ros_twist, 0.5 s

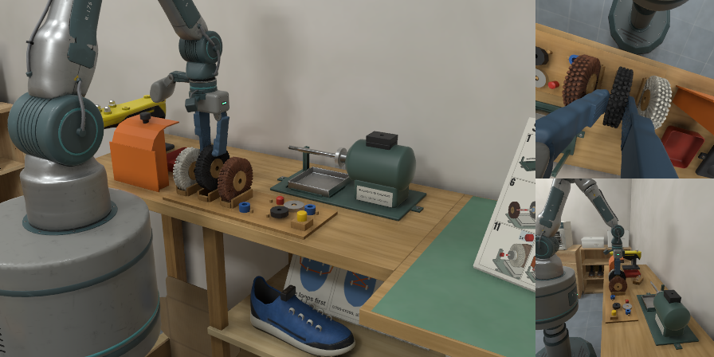R 434 45 115, -1 0 -100, -10 99 0, 25. Base. Camera -480 -954 569, 70 62 -37, 65 -76 -3

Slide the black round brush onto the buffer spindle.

twist: {linear: {x: 0.154, y: -0.038, z: 0.036}, angular: {x: 0.00, y: 0.00, z: 0.00}}
gripper: {position: 0.001}
cmd_vel: {linear: {x: 0.000, y: 0.000}, angular: {z: 0.000}}
